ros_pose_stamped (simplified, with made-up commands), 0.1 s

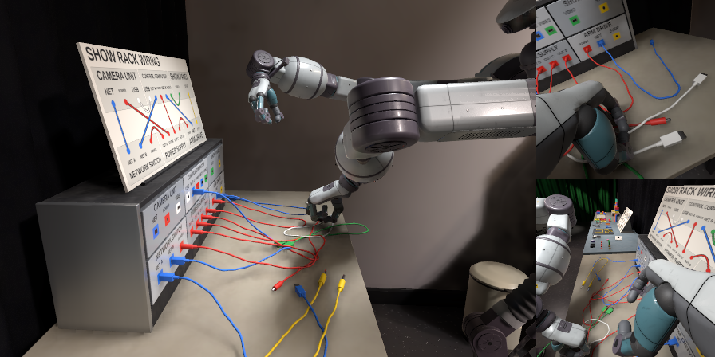R 781 -239 1133, -41 20 -89, 42 91 1, 21, tips 24 29 134, 25 87 135, 9 54 93. L 617 -194 810, -1 -21 -98, -100 4 0, 0, tips 24 -48 134, 29 -64 135, 9 -56 79. Base. Camera 698 960 1275, 8 -96 -26, -100 -8 -1
right_pose: {position: {x: 0.7813, y: -0.2395, z: 1.1331}, orientation: {x: -0.210, y: -0.949, z: -0.056, w: 0.230}}
right_gripper: {position: 0.0213}
right_thumb: {thumb_x: 0.0242, thumb_y: 0.0289, thumb_z: 0.1336}
right_index: {index_x: 0.0251, index_y: 0.0871, index_z: 0.1352}
right_middle: {middle_x: 0.0087, middle_y: 0.0541, middle_z: 0.0929}
left_pose: {position: {x: 0.6170, y: -0.1940, z: 0.8097}, orientation: {x: 0.688, y: -0.718, z: 0.075, w: 0.076}}
left_gripper: {position: 0.0000}
left_thumb: {thumb_x: 0.0242, thumb_y: -0.0478, thumb_z: 0.1337}
left_index: {index_x: 0.0292, index_y: -0.0643, index_z: 0.1354}
left_middle: {middle_x: 0.0089, middle_y: -0.0555, middle_z: 0.0788}
base: {forward: 0.0000, left: 0.0000, turn_left: 0.000}

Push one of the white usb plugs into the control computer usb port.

right_gripper: {position: 0.0215}
right_thumb: {thumb_x: 0.0242, thumb_y: 0.0287, thumb_z: 0.1336}
right_index: {index_x: 0.0251, index_y: 0.0877, index_z: 0.1351}
right_middle: {middle_x: 0.0087, middle_y: 0.0541, middle_z: 0.0930}
left_gripper: {position: 0.0006}
left_thumb: {thumb_x: 0.0241, thumb_y: -0.0433, thumb_z: 0.1327}
left_index: {index_x: 0.0270, index_y: -0.0724, index_z: 0.1344}
left_middle: {middle_x: 0.0089, middle_y: -0.0540, middle_z: 0.0880}
base: {forward: 0.0001, left: 0.0000, turn_left: 0.000}
